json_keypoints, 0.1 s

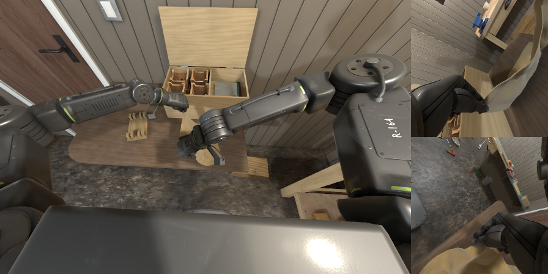R 335 67 158, 26 -8 -96, -21 97 -14, 0, tips 12 38 105, 21 38 104, 5 44 107, -9 36 47, -18 35 43. L 547 122 159, 37 -9 -92, -13 98 -15, 0, tips 15 -33 106, 15 -43 105, 5 -35 104, -8 -36 47, -18 -35 43. Base. Head 3 57. Camera 124 5 610, 54 3 -84, 5 -100 0
{"right": {"points": [303.6, 76.8, 273.5, 337.4, 57.3, 159.6, 333.2, 76.6, 156.8], "thumb": [12.0, 37.8, 105.0], "index": [20.8, 38.1, 104.2], "middle": [5.2, 43.5, 106.6], "ring": [-8.6, 36.4, 47.2], "little": [-18.3, 35.4, 42.7]}, "left": {"points": [501.8, 132.7, 270.1, 545.2, 131.9, 157.7, 547.9, 112.3, 160.7], "thumb": [14.5, -33.0, 106.2], "index": [15.2, -42.5, 105.4], "middle": [5.1, -35.4, 104.0], "ring": [-8.3, -35.9, 46.9], "little": [-18.2, -35.0, 42.5]}, "base": [0.0, 0.0, 0.000], "head": [0.051, 1.002]}

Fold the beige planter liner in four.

{"right": {"points": [297.9, 96.2, 256.4, 332.0, 77.1, 142.5, 327.7, 96.5, 139.8], "thumb": [14.9, 59.7, 96.3], "index": [16.5, 31.4, 100.8], "middle": [4.3, 32.4, 100.2], "ring": [-8.9, 35.8, 46.8], "little": [-18.0, 35.5, 42.8]}, "left": {"points": [496.6, 152.5, 252.5, 539.8, 151.9, 140.1, 542.4, 132.3, 143.0], "thumb": [14.7, -58.1, 96.5], "index": [16.4, -29.3, 99.8], "middle": [4.1, -29.4, 100.5], "ring": [-8.5, -35.5, 47.2], "little": [-17.8, -34.6, 43.0]}, "base": [0.0, 0.2, 0.000]}
